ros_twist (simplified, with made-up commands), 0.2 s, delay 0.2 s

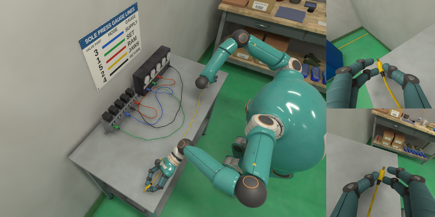R 464 -116 71, 8 -84 -54, -92 -27 28, 11, tips 0 -12 147, 12 22 146, -12 10 144. L 379 659 71, 26 80 -54, 85 -46 -27, 11, tips 0 12 146, 12 -23 146, -12 -10 144. Base. Camera 182 844 945, 35 -51 -78, -82 -57 1

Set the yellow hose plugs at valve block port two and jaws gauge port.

right_twist: {linear: {x: 0.072, y: 0.029, z: 0.027}, angular: {x: 0.00, y: 0.00, z: 0.50}}
right_gripper: {position: 0.000}
right_thumb: {thumb_x: 0.000, thumb_y: 0.000, thumb_z: 0.000}
right_index: {index_x: 0.000, index_y: 0.000, index_z: 0.000}
right_middle: {middle_x: 0.000, middle_y: 0.000, middle_z: 0.000}
left_twist: {linear: {x: 0.080, y: -0.073, z: 0.036}, angular: {x: 0.00, y: 0.00, z: -0.37}}
left_gripper: {position: 0.000}
left_thumb: {thumb_x: 0.000, thumb_y: 0.000, thumb_z: 0.000}
left_index: {index_x: 0.000, index_y: 0.000, index_z: 0.000}
left_middle: {middle_x: 0.000, middle_y: 0.000, middle_z: 0.000}
cmd_vel: {linear: {x: 0.000, y: 0.000}, angular: {z: 0.00}}
